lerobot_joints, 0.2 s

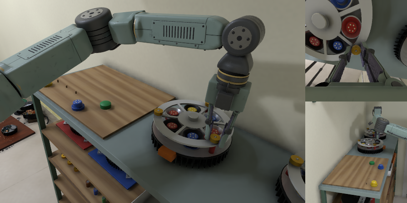R joints -9 108 84 89 72 96 -95, 649 -333 101, 0 0 -100, 22 -97 0, 25. Torso joints 618. Base. Camera 208 -468 433, 68 53 -50, 64 -76 7
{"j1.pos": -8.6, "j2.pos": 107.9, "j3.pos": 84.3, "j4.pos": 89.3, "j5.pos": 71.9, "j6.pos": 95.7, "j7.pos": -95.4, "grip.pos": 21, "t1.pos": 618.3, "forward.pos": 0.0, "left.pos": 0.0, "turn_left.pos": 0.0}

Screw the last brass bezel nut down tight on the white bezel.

{"j1.pos": -8.3, "j2.pos": 105.0, "j3.pos": 81.5, "j4.pos": 89.4, "j5.pos": 74.9, "j6.pos": 98.5, "j7.pos": -67.9, "grip.pos": 18, "t1.pos": 619.2, "forward.pos": -0.1, "left.pos": 0.1, "turn_left.pos": 0.0}
